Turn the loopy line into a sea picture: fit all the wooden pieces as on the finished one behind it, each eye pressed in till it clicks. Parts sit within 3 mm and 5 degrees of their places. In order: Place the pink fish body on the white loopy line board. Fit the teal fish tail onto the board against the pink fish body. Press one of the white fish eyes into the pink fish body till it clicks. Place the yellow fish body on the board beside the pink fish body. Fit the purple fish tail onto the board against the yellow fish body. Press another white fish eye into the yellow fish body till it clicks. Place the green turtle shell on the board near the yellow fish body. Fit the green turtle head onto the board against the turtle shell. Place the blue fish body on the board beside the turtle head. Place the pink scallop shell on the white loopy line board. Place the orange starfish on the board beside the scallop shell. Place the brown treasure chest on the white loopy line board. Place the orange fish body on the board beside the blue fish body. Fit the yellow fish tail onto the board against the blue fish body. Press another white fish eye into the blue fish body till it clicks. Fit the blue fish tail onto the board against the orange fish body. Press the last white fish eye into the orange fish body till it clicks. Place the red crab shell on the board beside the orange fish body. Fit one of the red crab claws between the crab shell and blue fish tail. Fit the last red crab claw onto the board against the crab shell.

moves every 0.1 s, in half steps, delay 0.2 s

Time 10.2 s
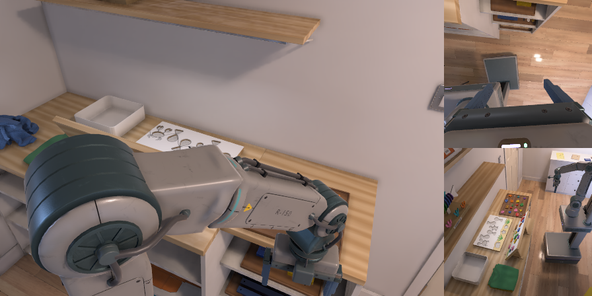C537 R541656335500600500596500473110e474555297

hold
R500494500
R500482500e500482500
R500466500e501464502
R500454500e500454500
R500446500e496456495
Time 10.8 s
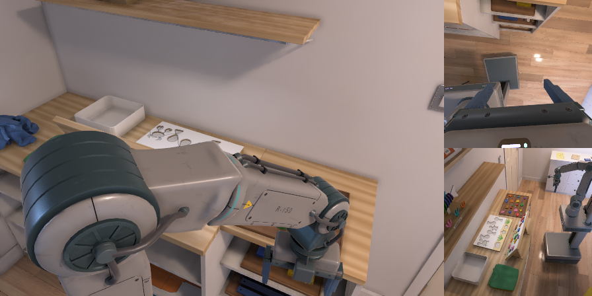C537 R541651335500600500596500474110e474552296

R500450500e499458496
R500458500e500458500
R500460500e501458502
R500458500e500458500
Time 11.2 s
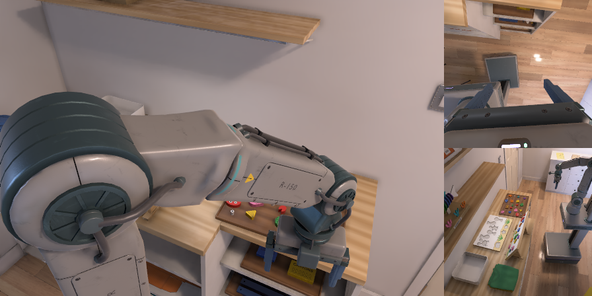C537 R541642335500600500596500474110e473542296

R500462500e502458501
R500476500e504462507
hold
hold
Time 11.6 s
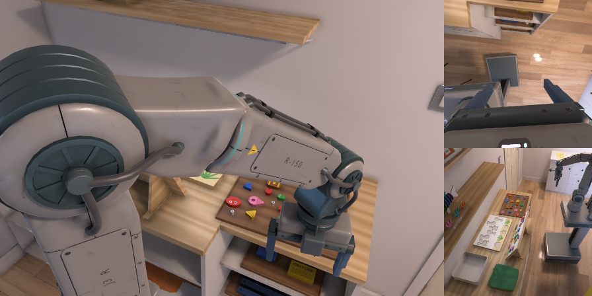C537 R541634335500600500596500474110e474534296

hold
hold
hold
B500500501
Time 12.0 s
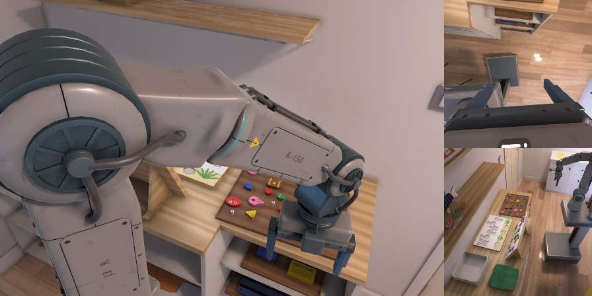C537 R540634335500600500596500474110e474533297

B501500507
B502500516
B504500528
B505500538
B506500546
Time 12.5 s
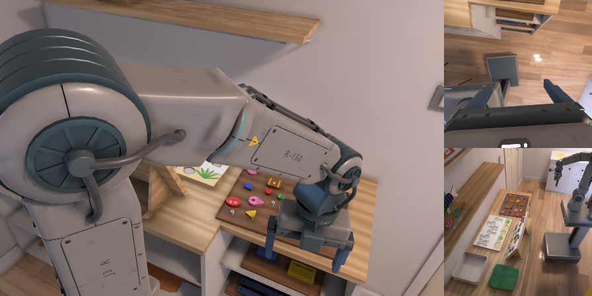C537 R539634337500600500597500476110e474533298

B507500554
R498500501 B509500561
R499500502 B510501567
B510501573
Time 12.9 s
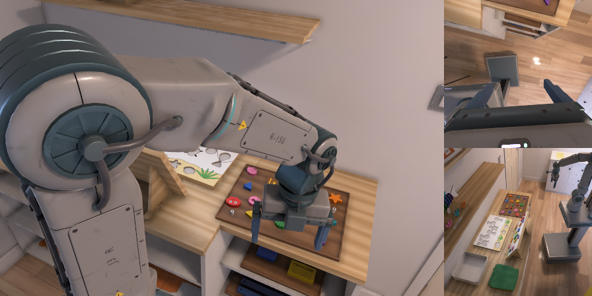C537 R531634352500600500600500492110e473533301

B510501577
B511501581
B511501583
B512501584
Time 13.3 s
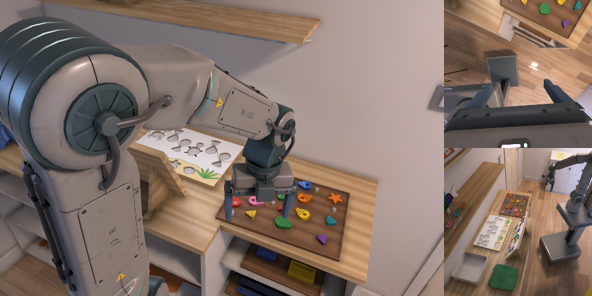C537 R518634366500600500599500512110e470533307

B512501584
B511501582
B510501580
B510501576
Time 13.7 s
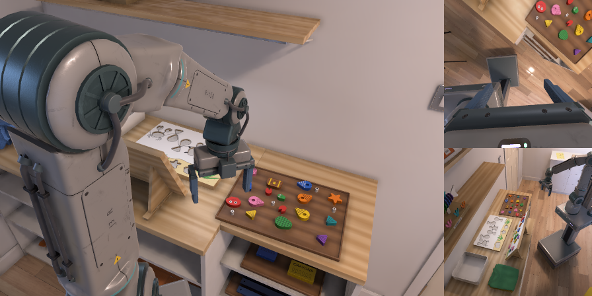C537 R498634382500600500594500535110e467533312

B510501571
B509501564
B508501557
B507501549
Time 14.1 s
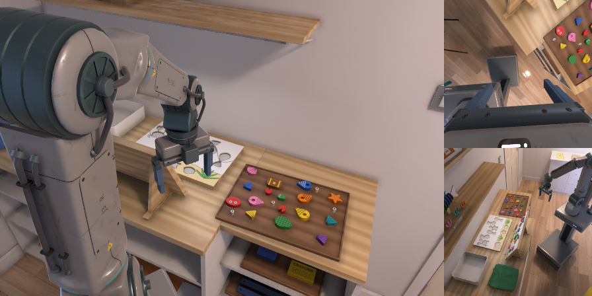C537 R478634390500600500584500555110e462533315

B506501541
B505500532
B503500523
R502500499 B501500513
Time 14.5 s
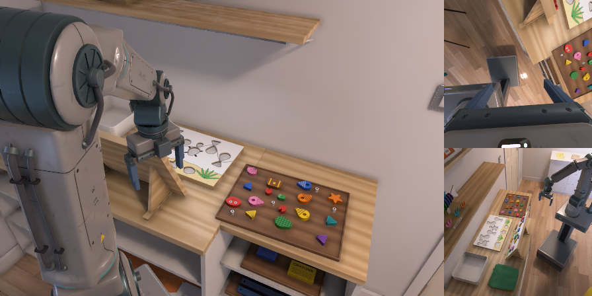C537 R464634394500600500575500566110e459533317

B501500504
B501500494
B503500485
B505500475
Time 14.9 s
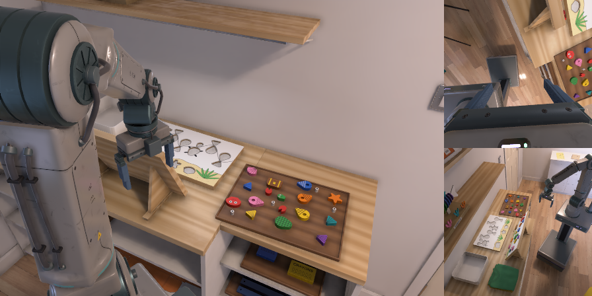C537 R461634394500600500573500569110e459533317

R502498499 B507500467
B509500459
R502500501 B510500451
B512500444
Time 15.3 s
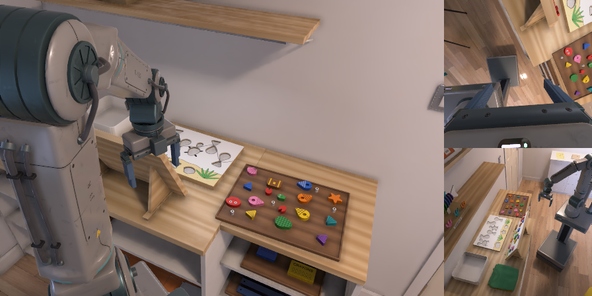C537 R466634395500600500578500563110e458533319

B513500438
B515499432
B516499426
B517499421
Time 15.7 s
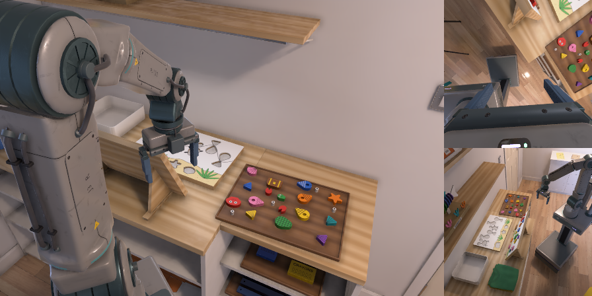C537 R479634398500600500588500547110e457533325

R500500500 B517499418
B518499415
B519499413
B519498412
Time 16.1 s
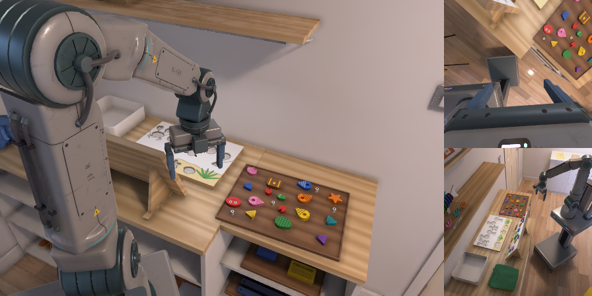C537 R495634398500600500597500526110e457533331

B519498411
B518498412
B518498415
B518498418
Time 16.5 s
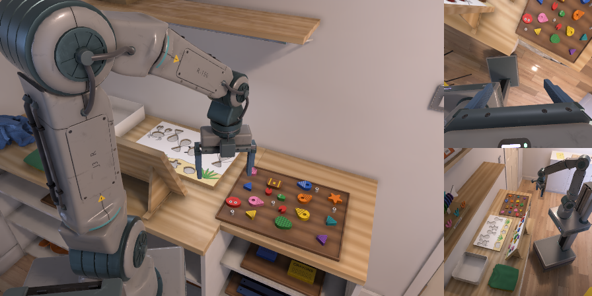C537 R512634393500600500600500501110e458533338

B517498423
B516499427
B515499433
B514499438
